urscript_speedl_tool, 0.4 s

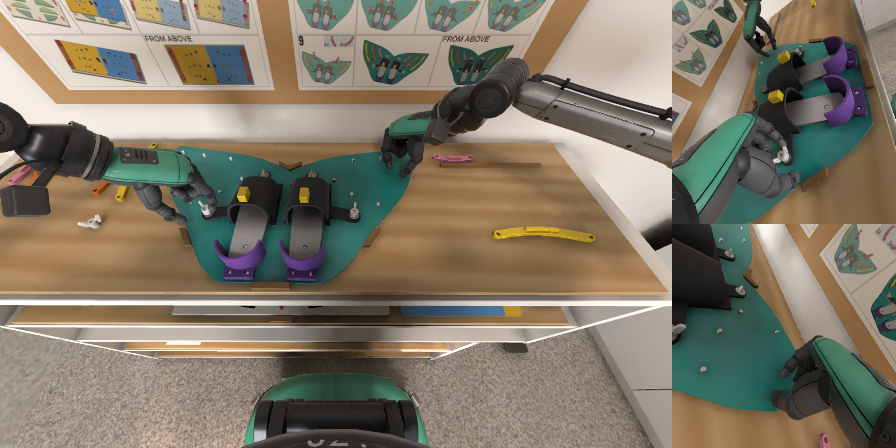R 127 356 392, 0 100 0, -70 0 72, 10, tips 15 29 124, 15 64 125, 6 44 74, -10 41 66, -21 39 60. L -244 337 260, 0 100 1, -87 1 -49, 21, tips 15 -23 125, 14 -75 126, 7 -43 74, -10 -40 66, -21 -39 60. Base. Head 0 43. Camera 386, 0 82 57, 100 0 0

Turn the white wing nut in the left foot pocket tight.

speedl(in_tool([0.000, 0.000, 0.001, 0.00, 0.00, 0.00]), a=5) # right
rq_move(228) # right
set_thumb([0.000, 0.000, 0.000]) # right
set_index([0.000, 0.000, 0.000]) # right
set_middle([0.000, 0.000, 0.000]) # right
set_ring([0.000, 0.000, 0.000]) # right
set_little([0.000, 0.000, 0.000]) # right
speedl(in_tool([-0.011, 0.052, 0.003, 0.00, 0.00, 0.00]), a=5) # left
rq_move(204) # left
set_thumb([0.000, 0.000, 0.000]) # left
set_index([0.001, 0.004, -0.002]) # left
set_middle([0.000, 0.000, 0.000]) # left
set_ring([0.000, 0.000, 0.000]) # left
set_little([0.000, 0.000, 0.000]) # left
set_base([0.000, 0.000, 0.000])
set_head([0.00, 0.00])
